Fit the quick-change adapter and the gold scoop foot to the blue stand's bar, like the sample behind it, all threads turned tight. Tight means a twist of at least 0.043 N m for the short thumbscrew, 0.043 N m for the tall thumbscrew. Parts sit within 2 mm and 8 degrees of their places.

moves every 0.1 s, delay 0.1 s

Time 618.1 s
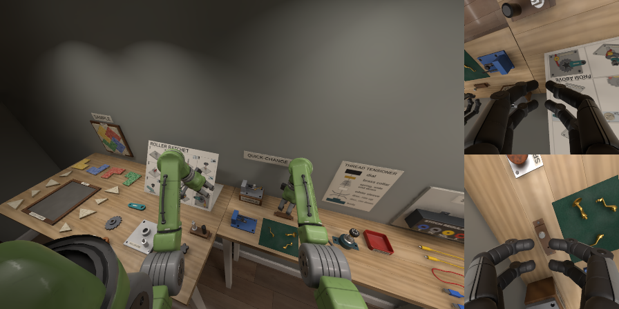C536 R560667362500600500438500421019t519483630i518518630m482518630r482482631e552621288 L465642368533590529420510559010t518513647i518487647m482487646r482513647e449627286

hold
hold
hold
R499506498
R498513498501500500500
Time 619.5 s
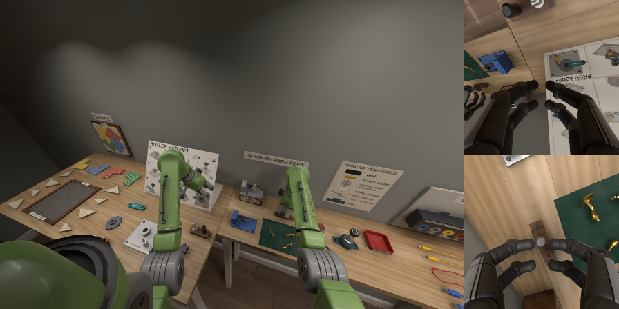C536 R560675362500600500438500421016t519484630i518517630m482516631r482484631e552625286 L465642368533590529420510559010t518513647i518487647m482487646r482513647e449628286

Rt500503500i500496500m500495500r500505500
Rt500503500i500496500m500495500r500505500
Ri500496500m500495500r500505500
Rt500498500i500501500m500495500r500505500
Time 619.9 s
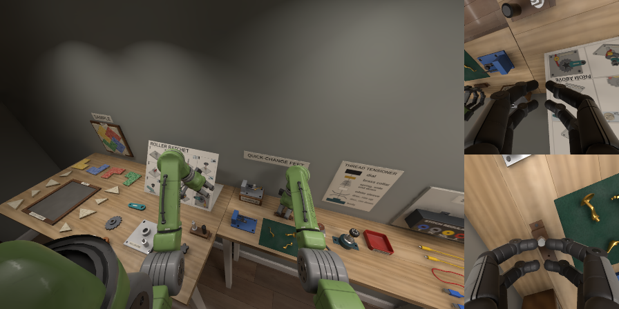C536 R560675362500600500438500421008t519488630i518513630m482510631r482490631e552625286 L465642368533590529420510559010t518513647i518487647m482487646r482513647e449628286

Ri500501500m500495500r500505500
Rt500501499i500498499m500499499r500501499
Rt500505499i500494498m500496497r500504497
R501497499t500506498i500492497m500495496r500505496
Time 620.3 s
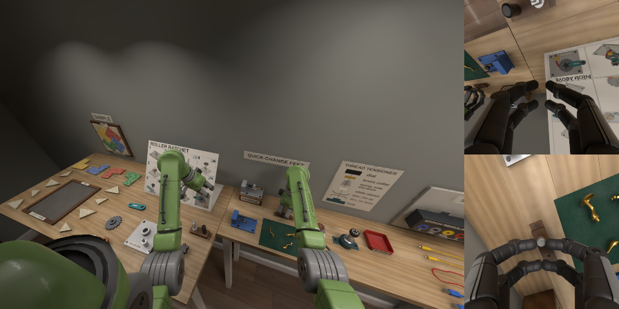C536 R560675362500600500438500421009t519487630i518512630m482507631r482493631e552625286 L465642368533590529420510559010t518513647i518487647m482487646r482513647e449628286

R501492498t500504498i500494497m500496497r500504497
R500486498i500494497m500496498r500504498
R500480499t500504498i500493497m500495498r500505498
R497475498t500505498i500492496m500494497r500506497
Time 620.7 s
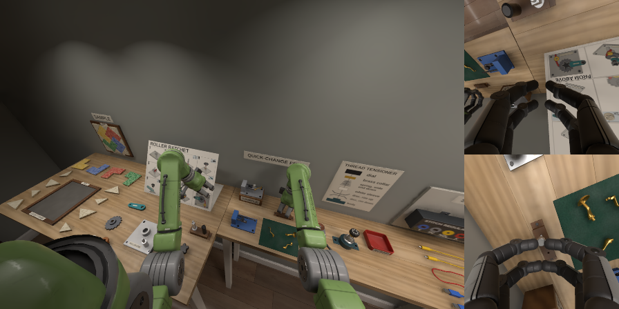C536 R560671362500600501438501421007t519488630i518511631m482506629r482494629e552625286 L465642368533590529420510559010t518513647i518487647m482487646r482513647e449627286

R492470497t500506497i500491495m500493496r500507496
R480473495
R466482493
R456493491
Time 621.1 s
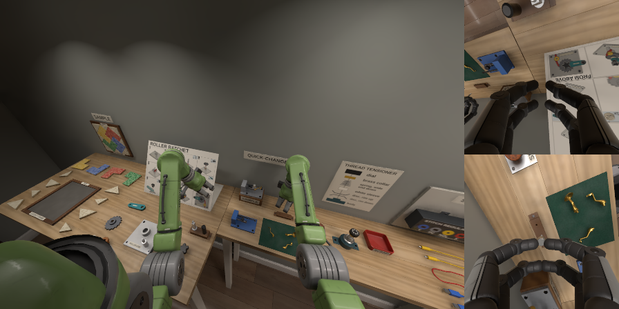C536 R554660361500600501438501421006t519489631i518511631m482506630r482494630e550620287 L465642368533590529420510559010t518513647i518487647m482487646r482513647e449627286

R452497490
R451499490
R451500490
R452500490501500500500
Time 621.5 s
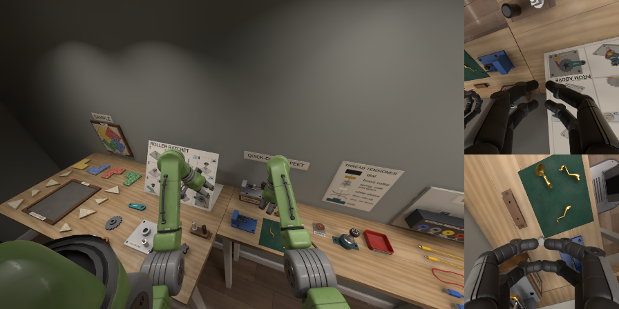C536 R534659358501600501438501421006t519489631i518511631m482506630r482494630e541620284 L465642368533590529420510559010t518513647i518487647m482487646r482513647e449627286

R452500490
R455501490
R461502492
R470504493
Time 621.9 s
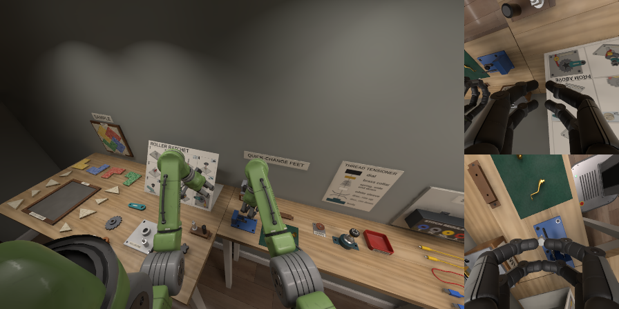C536 R515660354501600502438502421006t519489631i518511631m482506630r482494630e532621282 L465642368533590529420510559010t518513647i518487647m482487646r482513647e449628286

R481507495
R490507496
hold
hold
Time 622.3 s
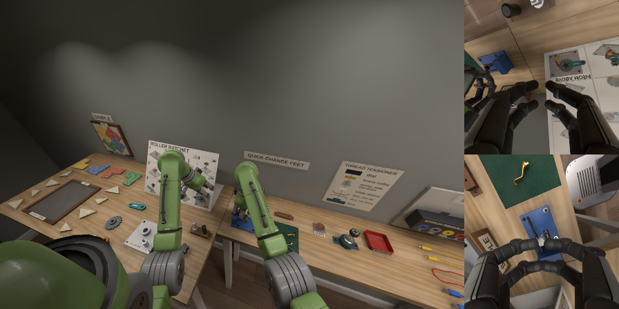C536 R508663353501600501438502422006t519489631i518511631m482506630r482494630e528621281 L465642368533590529420510559010t518513647i518487647m482487646r482513647e450628286

hold
hold
R499499496501500500500
R498500493501500499500
R499501492501500499500
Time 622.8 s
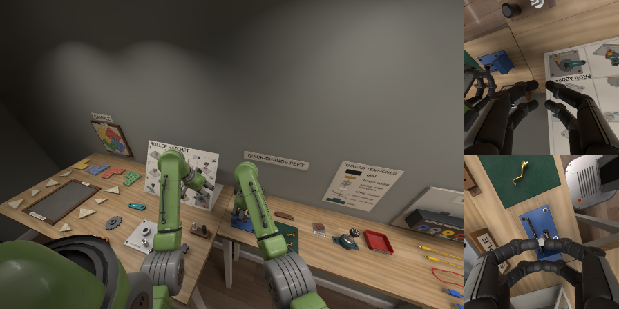C536 R507663353501600502438502422006t519489631i518511631m482506630r482494630e528622280 L465642368533590529420510559010t518513647i518487647m482487646r482513647e449628286

R500502494
R500502497
R500502498
R501503499
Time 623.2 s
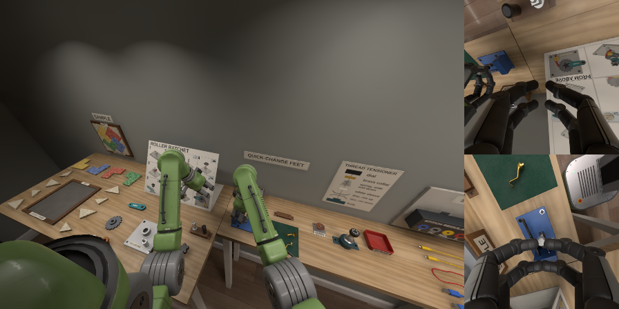C536 R507664351502600503438503422006t519489631i518511631m482506630r482494630e528623278 L465642369533590529420510559010t518513647i518487647m482487646r482513647e449628286

R501503499
hold
hold
R501500499500510500500
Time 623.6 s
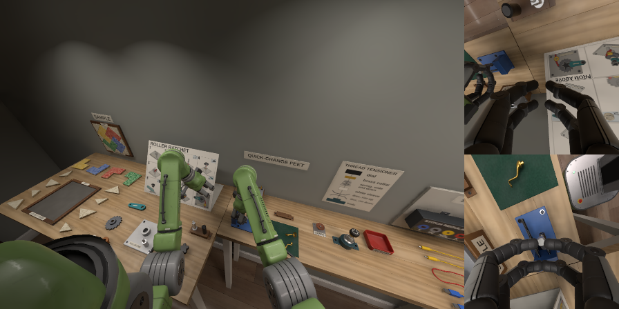C536 R507665351502600503438503422006t519488631i518511631m482506630r482494630e528624278 L465642369533590529420510559010t518513647i518487647m482487646r482513647e449628286

R503500501500521501500
R504500502500532501500
R506499502500539502500
R506499502500543502500
